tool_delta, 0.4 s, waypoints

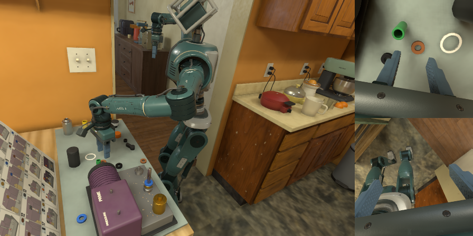R -114 258 1309, 0 100 0, -2 0 100, 110. L -229 530 628, 0 100 0, -71 0 70, 43. Base. Camera 604, 6 47 88, 99 -13 0

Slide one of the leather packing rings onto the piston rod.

R500500500500500500500 L502508508499501499500 B500500500
